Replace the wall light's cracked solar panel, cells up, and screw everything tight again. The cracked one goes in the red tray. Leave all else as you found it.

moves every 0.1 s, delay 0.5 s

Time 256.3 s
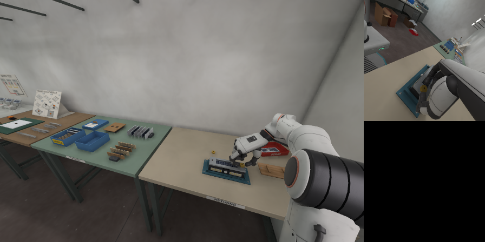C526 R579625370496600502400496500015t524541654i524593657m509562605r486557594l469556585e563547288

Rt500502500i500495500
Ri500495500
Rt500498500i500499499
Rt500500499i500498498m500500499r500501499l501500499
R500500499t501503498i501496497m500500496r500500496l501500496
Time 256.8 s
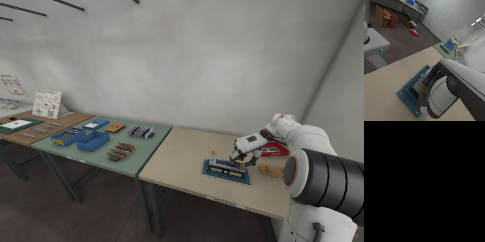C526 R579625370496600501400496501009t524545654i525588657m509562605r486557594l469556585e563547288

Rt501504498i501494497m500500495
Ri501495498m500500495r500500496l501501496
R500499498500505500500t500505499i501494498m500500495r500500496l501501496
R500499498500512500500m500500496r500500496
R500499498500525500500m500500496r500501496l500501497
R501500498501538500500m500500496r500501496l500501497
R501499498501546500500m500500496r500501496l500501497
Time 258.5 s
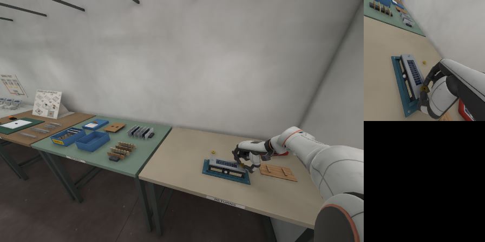C526 R580625370498600503468496595007t524545654i526585656m509563589r486559580l469559573e543536253

R499500499500519499500
R499501499500519499500
R499501499500519499500
R499501499500519499500
R499500499500520500500
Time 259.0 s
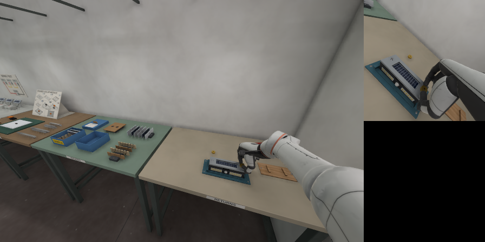C526 R580625370501600504514496599007t524545654i526585656m509564589r486561580l468559572e538537243

R499500499499521500500
R499501500499521499500
R499501500499523499500
R499501499499530499500
R499501499499537499500
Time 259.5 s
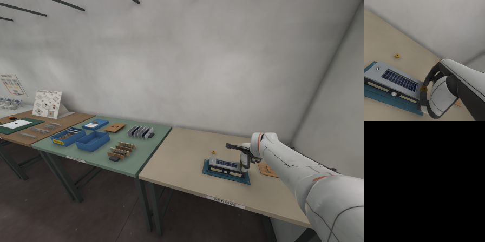C526 R580625369502600504548496588007t524546654i526585657m509564589r486561580l468559572e538537240

R499501500499541499500
R499501500499544499500
R499501500499547499500
R499501500498548500500
R499501501498549500500
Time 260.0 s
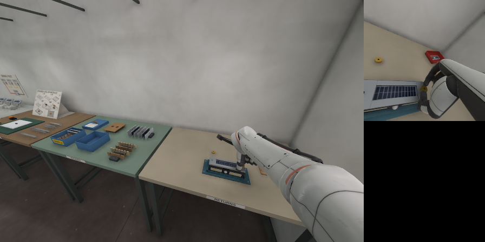C526 R580625369504600502587496548007t524546654i526585657m509564589r486561580l468559572e541536248

R499501501498548500500t502505498
R499501500499536501500t501502499i500498499
R500501500499516501500t500499500i500500499
R501501499499491500500i500501500
R501501498499467500500t500498500i500501500
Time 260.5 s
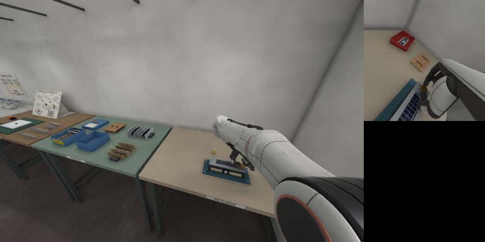C526 R580625368504600499596496473007t524546654i526585657m509564589r486561580l468559572e542540276

R501499498499454500500t500498500i500502500
R500499498500450500500t500496500i500503500
R500499499501452500500t499495500i499506500m500498507r500500504l500499502
R501498498502453501500t500497500i499504500m500497510r500499506l501497507
R501498499502455501500t500500501m500497511r500495507l501498505
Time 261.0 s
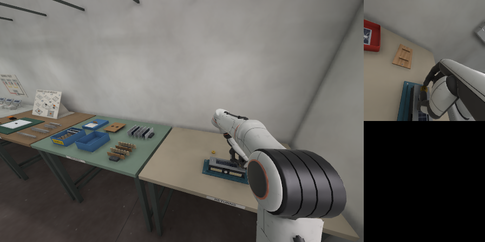C526 R580625369504600497585495448009t524544654i525587657m509564589r486561580l468559572e543541280

R500498499502460500500m500500509r500497508l501498508
R500499499501463500500t500501500m500501506r500500505l501499506
R501499499502468500500m500501504r500501505l501499506
R501498499502475501500r500500503l501500502
R501498499502480501500l501500501
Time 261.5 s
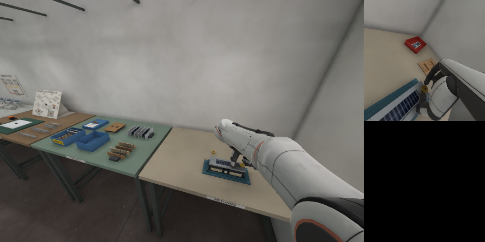C526 R580625369504600499594496534016t524539654i525592657m509561597r486560584l469557576e542536252

R501499500501481500500r500499502
R501499500501481500500m500501501
R501499500501481501500
R501499500501481501500
R501499500501481501500
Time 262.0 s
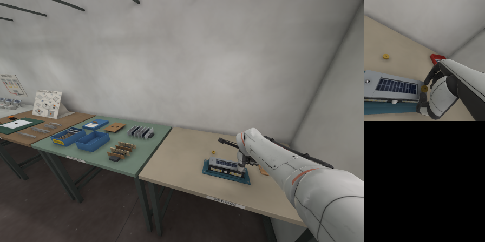C526 R580626369503600502558497581015t524541654i524592657m509561605r486558593l470556584e539537241

R501500500501481501500
R501500500501481501500
R500500500500481501500
R500499500500478501500
R500499500500475501500
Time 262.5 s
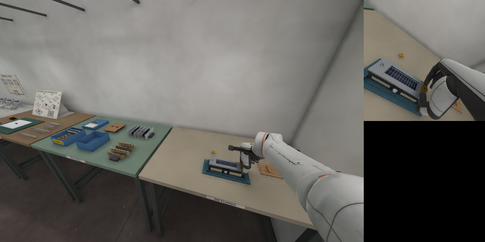C526 R580626369503600503525496597015t524541654i524592657m509562605r486557594l470556584e538537242

R500499500500474501500
R500500500500471501500
R500500501500466501500
R500500501499462501500
R500501500499457501500
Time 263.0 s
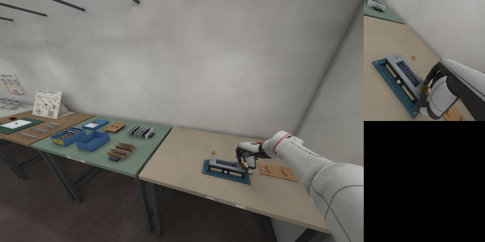C526 R580625370501600504485496599015t524540654i524592657m509562605r486557594l470556584e541536250

R499501500499452501500
R500500500498452501500
R499500499497453501500
R499501499497464501500
R499501500497483501500
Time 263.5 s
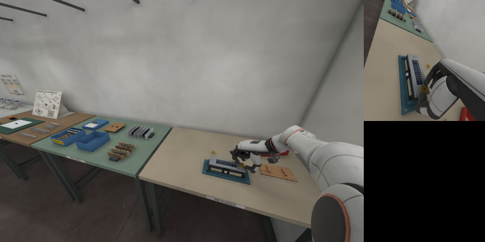C526 R579625370499600505430496571015t524540654i524592657m509562605r486557594l470556584e553539268

hold
hold
hold
Rt500505500i500495500
R500499499
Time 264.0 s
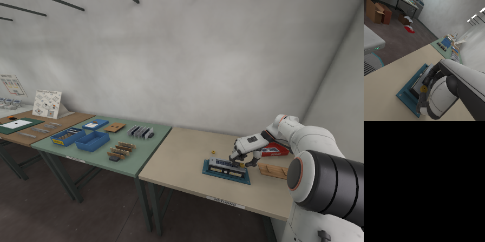C526 R579625370496600502400496500015t524540654i524592657m509562605r486557594l470556584e563547287

Ri500495500
Rt500498500i501495500
Ri501495500
Rt500500499i500498499r500500499
Rt501505498i501496497m500500496r500501497l500500498
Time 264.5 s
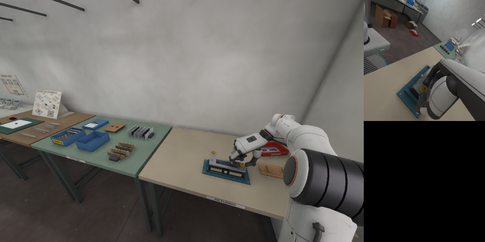C526 R579625370496600501400496501012t524543654i525590657m509562605r486557594l470556584e563547288

Rt501508497i501493496m500499495r500500496l501500496
R500499499500504500500i501493496r500500496
R500499499500512500500t500508498i501491497m500500495r500500496l501501496
R501499498501522500500m500500495r500500496l501501496
R501499498501531500500t501509497r500500496
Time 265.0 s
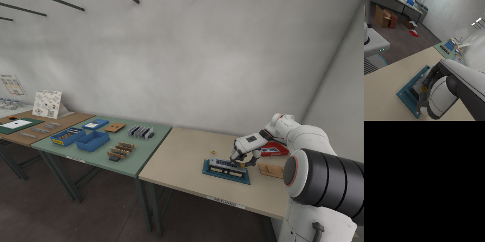C526 R579625370496600500400496501010t524543654i525586657m509562605r486557594l470556584e563547288

R501500498501537500500t502509497m500500496r500501496l500501497
R501500498501540500500m500500496r499501496l500501497
R501500498501540499500
R500500498501540499500t503509497m500501496r499501497l500501497
R500500498502536499500
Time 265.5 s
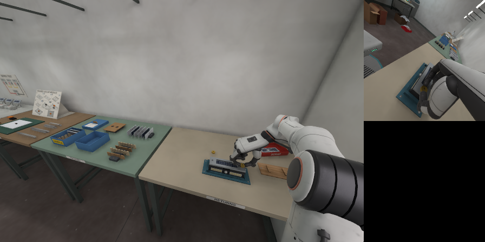C526 R579625370496600501403496525007t523545654i525584656m509562597r486557587l470557578e560543280

R500500498502530499500
R500500498501526499500m500502498r500502498l500501499
R500500498501524499500
R499500498501524499500
R499500498500524499500r500502499
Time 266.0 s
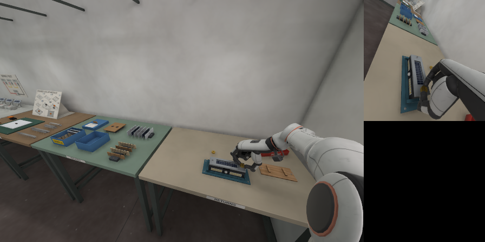C526 R580625370497600502445496583007t523545654i525584656m509562591r486558582l469558574e547537260

R499500498500524499500
R500500498500522498500
R500501499500521499500
R500501499500520499500
R500501498500520499500
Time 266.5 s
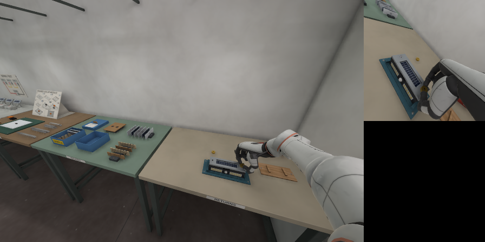C526 R580625370499600504490496599008t522545654i525584656m509564589r486560580l469559572e540536248

R499501499500520499500
R499501499500520499500
R500501499500521499500
R500501499500522499500
R500502498499523499500
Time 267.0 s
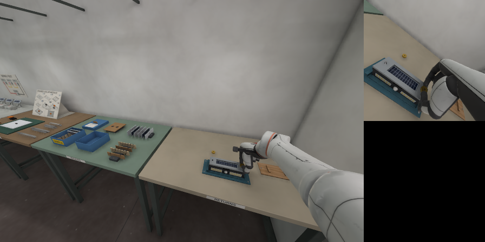C526 R580625369501600503530496595008t522545654i525584657m509564589r486561579l469559572e538537241

R500502498499525499500
R500501498499521499500
R501501498499512499500t505508497i501492496
hold
hold
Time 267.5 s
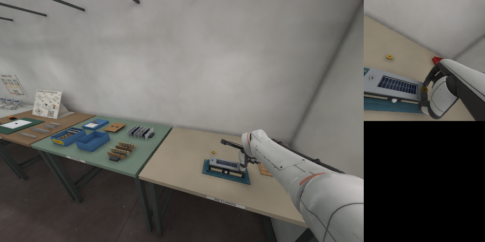C526 R580625369503600503567495574008t522545654i525585657m509564589r486561579l469559572e540537242

R500499499500500500500
hold
hold
hold
R500499499500500500500
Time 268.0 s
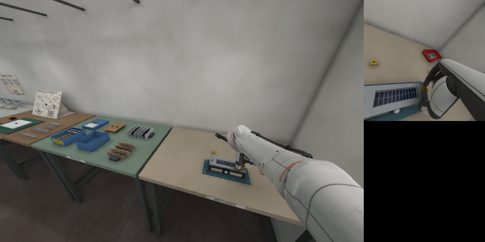C526 R580625369505600502580495560008t522545654i525585657m509564589r486561579l469559572e541537245

hold
hold
hold
hold
Rt503505499i501496498
Rt500501500i500499500
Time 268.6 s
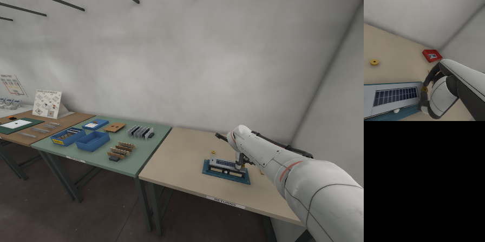C526 R580625369504600502580495560008t523545654i525585657m509564589r486561579l469559572e541537245

Rt500499500i500501500
Rt500498500i500502500
Rt500497500i500503500
Rt500496500
R500500500t500494500i499507499m500498505r500499502l500499502
Rt501496500m500499508r500497509l501497507
Rm500499508r500498506l500498505
Rt501500501m499500509r500496506l502496505
Rm499499508r500497505l501498504
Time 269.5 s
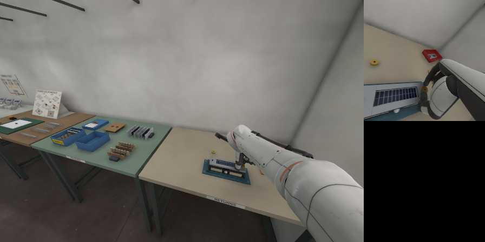C526 R580625369504600502580495560011t523543654i525588657m509564589r486561579l469559572e541537245

Rm500499507l501498504
Rm500500503
Rm500500502r500501502l500500502
Rr500501502
R501496499l501501502
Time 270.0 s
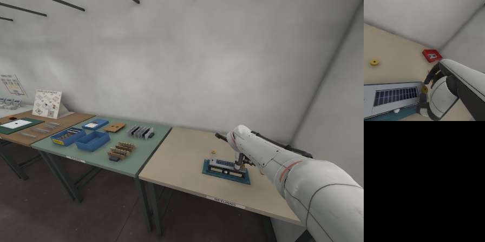C526 R580625369504600502580495560018t524539655i524594656m509562601r486556588l470555580e541537245

R501489499500501500500r500501502
R498486504500500500500
R490488516500498500500l500500501
R485493525499493500500
R484497527499487500500
R486499524500483500500
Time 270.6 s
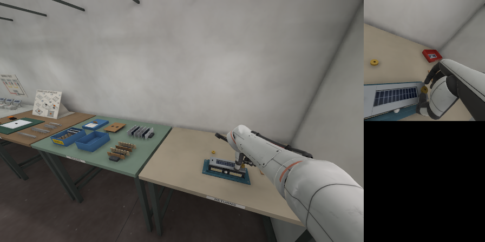C526 R580624369504600502580495560017t524539655i524594656m509562605r486557593l470555584e541537245

R488499521501482501500
R489499519501482501500
R490499517501482501500
R490500516502482501500
R491499517502482501500
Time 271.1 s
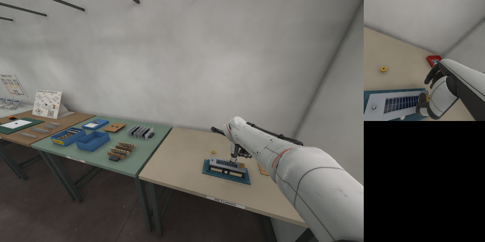C526 R574619380505600501571496570017t524539655i524594657m509562605r486557594l470555585e542536252

R491499517501482501500
R491500516501482501500
R491499516501482501500
R490499517501482501500
R490500519502482501500
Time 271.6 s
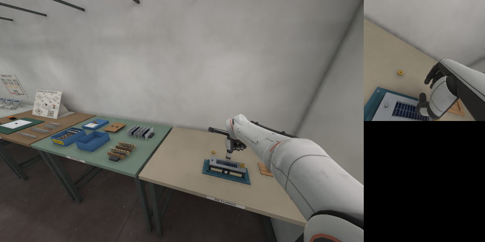C526 R568619390503600503543496590017t524539655i524594657m509562605r486557594l470555585e543537257

R489501520502482501500
R488504522501483501500
R486510524501485501500
R486518523501489501500
R490526517501495501500
